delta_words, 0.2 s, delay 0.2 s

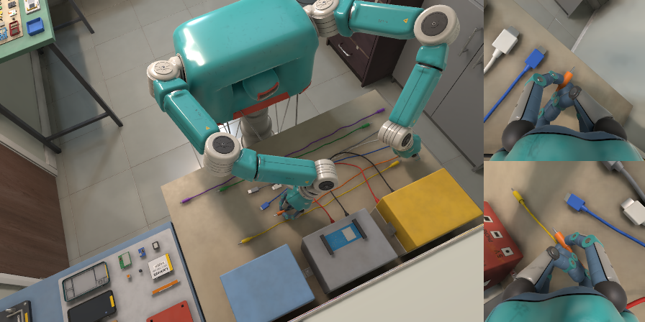R 9 991 310, -54 82 -20, 76 58 30, 0, tips 0 24 79, 10 0 121, 0 -5 96, -10 0 122. L 452 991 503, 55 82 17, 78 -57 25, 0, tips 0 -24 80, 10 0 121, 0 5 97, -9 0 122. Base. Camera 1021, -11 89 45, 99 13 0

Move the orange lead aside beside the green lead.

R left 21 up 54 away 29t500500505i485500491m500493489r515500491 L left 21 up 54 away 31 tipaway 0t500500505i485500491m500507488r515500491 B500500500
